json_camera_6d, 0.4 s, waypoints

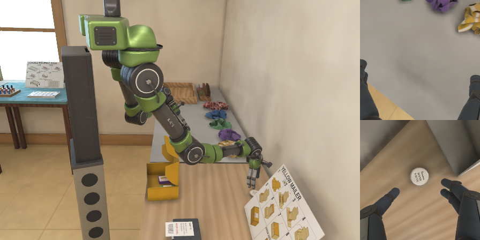R 391 316 1408, 6 94 34, -53 31 -79, 84, tips 0 -51 145, 12 51 147, -12 50 147. L 5 10 1889, 34 70 62, 50 43 -75, 126, tips 0 103 127, 12 -100 130, -12 -103 128. Base. Camera 1739, 3 -92 -39
{"right": {"position": [0.391, 0.316, 1.408], "rotation": [0.848, 0.132, -0.514, -0.527, 0.315, -0.789], "gripper": 0.084, "thumb": [0.000, -0.051, 0.145], "index": [0.012, 0.051, 0.147], "middle": [-0.012, 0.050, 0.147]}, "left": {"position": [0.005, 0.010, 1.889], "rotation": [0.795, -0.572, 0.203, 0.500, 0.426, -0.754], "gripper": 0.126, "thumb": [0.000, 0.103, 0.127], "index": [0.012, -0.100, 0.130], "middle": [-0.012, -0.103, 0.128]}, "base": [0.000, 0.000, 0.000]}

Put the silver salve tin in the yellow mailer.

{"right": {"position": [0.398, 0.387, 1.432], "rotation": [0.847, 0.132, -0.514, -0.528, 0.314, -0.789], "gripper": 0.070, "thumb": [0.000, -0.044, 0.145], "index": [0.012, 0.044, 0.147], "middle": [-0.012, 0.043, 0.147]}, "left": {"position": [0.005, 0.010, 1.889], "rotation": [0.794, -0.573, 0.202, 0.500, 0.427, -0.753], "gripper": 0.126, "thumb": [0.000, 0.102, 0.126], "index": [0.012, -0.103, 0.129], "middle": [-0.012, -0.102, 0.128]}, "base": [0.000, 0.000, 0.000]}
